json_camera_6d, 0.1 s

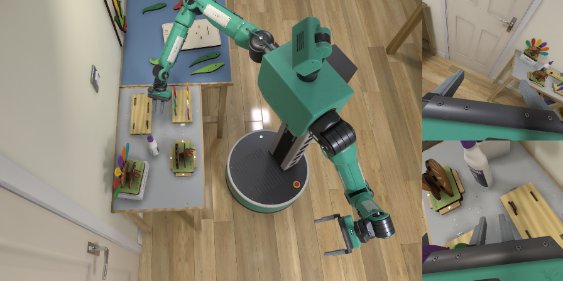R -277 -153 1825, -15 87 46, -97 -23 12, 25. L 414 361 1298, -88 30 35, -25 -95 19, 110. Base. Camera 1734, 1 -39 -92
{"right": {"position": [-0.277, -0.153, 1.825], "rotation": [-0.212, 0.428, -0.879, -0.966, -0.230, 0.121], "gripper": 0.025}, "left": {"position": [0.414, 0.361, 1.298], "rotation": [-0.393, -0.079, -0.916, -0.251, -0.949, 0.189], "gripper": 0.110}, "base": [0.000, 0.000, 0.000]}

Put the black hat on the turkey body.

{"right": {"position": [-0.297, -0.156, 1.838], "rotation": [-0.126, 0.373, -0.919, -0.987, -0.144, 0.077], "gripper": 0.025}, "left": {"position": [0.414, 0.360, 1.298], "rotation": [-0.392, -0.080, -0.917, -0.251, -0.949, 0.190], "gripper": 0.110}, "base": [0.000, 0.000, 0.000]}
